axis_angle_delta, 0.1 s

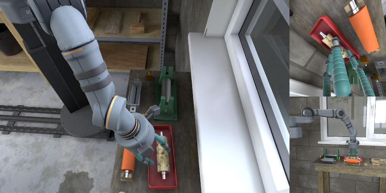R 717 115 63, 21 32 -93, -51 -78 -38, 67. Camera 885 -26 702, -49 30 -82, 56 83 -2

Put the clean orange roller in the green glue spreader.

position: -1.4 -1.9 2.8; rotation: 0.65 -0.28 -0.71 0.7; gripper: 7.8
